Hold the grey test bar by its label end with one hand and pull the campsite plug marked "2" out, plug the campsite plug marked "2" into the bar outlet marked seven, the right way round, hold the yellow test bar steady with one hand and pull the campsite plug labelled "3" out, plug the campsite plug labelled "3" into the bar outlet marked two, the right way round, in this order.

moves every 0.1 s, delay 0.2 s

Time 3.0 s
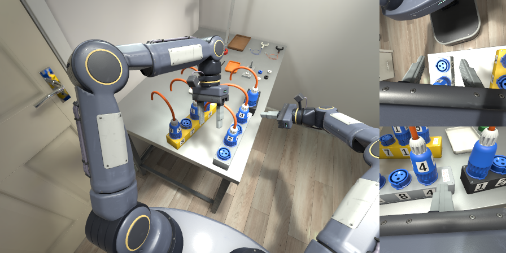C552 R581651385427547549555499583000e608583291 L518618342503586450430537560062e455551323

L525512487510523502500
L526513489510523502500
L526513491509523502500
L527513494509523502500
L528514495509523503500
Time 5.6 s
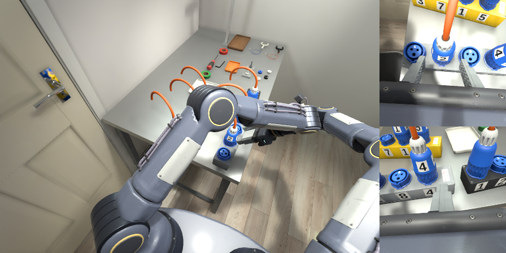C552 R580651385427547549556499583000e607583291 L550644351444577531548500587062e510572319

hold
R497500501500499499500 L496503501
R496501503499497498500 L493508503
R493502506498495496500 L487515506
R489504509497494495500 L483520508
R482509512497495495500 L483521508
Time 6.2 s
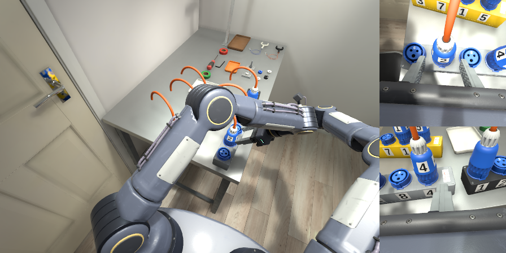C552 R580651386426548547554499584000e606583292 L548646352444577531548500588062e509572320

R477513513498496496500 L484519507
R478513511499497497500 L488514505
R482510508 L492509504
R487508505 L495504501
R491506503 L498501500500500500460
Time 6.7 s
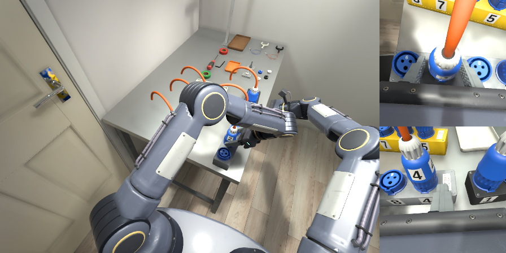C552 R571657392427556539546499589000e599589300 L541656356444577531548500588062e506573324

R495506501 L500499499500500500460
R498508500 L499499499500500500460
R500507499 L499499499500500500460
R500510498 L499499499500500500490
R499511498 L499499499500500500490
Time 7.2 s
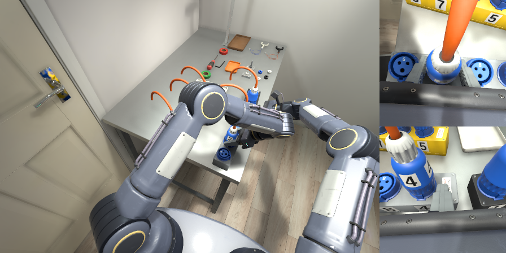C552 R567660394426556539546499589000e597591303 L540658357444576531548500587054e506574325

R499512498 L499499499500500500490
hold
hold
hold
hold
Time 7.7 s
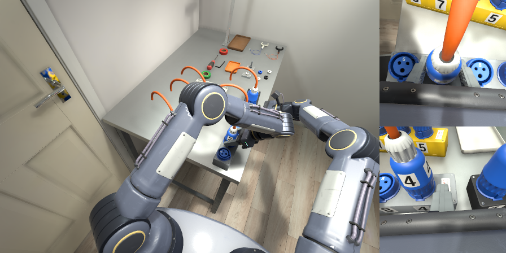C552 R567660395426554540546498589000e598593303 L540658357444576531548500587054e506574325

hold
R499514497 L498497498503500498500
R499516497 L497496497504500497500
R499517496 L500494501496500502500
R499519495 L502492505490500506500
R500520496 L500493501498500501500e499503503
L497496496508500495500
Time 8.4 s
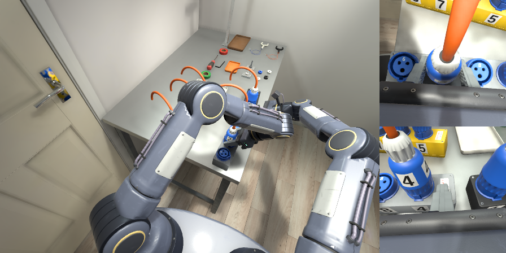C551 R567660395426553540546498589000e598593303 L540657357444577531549500587054e506574325

R499521495 L499495500502500499500
L503493504491500506500
L502492500499500501500
R499521496 L499494496509500495500
L500494499502500499500
